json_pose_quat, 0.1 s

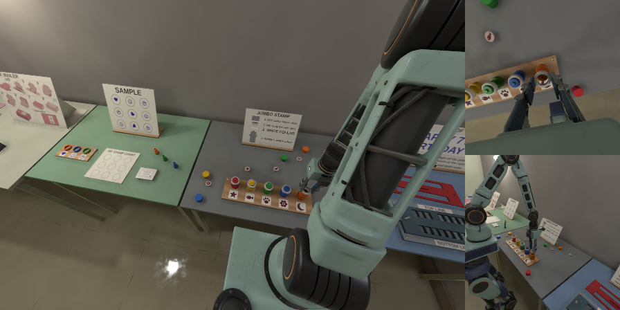R 348 -114 108, 0 0 -100, 0 -100 0, 38. Base. Camera -9 149 773, 57 11 -81, 19 -98 0
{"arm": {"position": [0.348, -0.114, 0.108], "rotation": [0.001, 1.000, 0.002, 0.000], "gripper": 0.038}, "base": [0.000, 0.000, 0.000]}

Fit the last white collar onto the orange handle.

{"arm": {"position": [0.349, -0.114, 0.094], "rotation": [0.001, 1.000, 0.002, 0.001], "gripper": 0.034}}
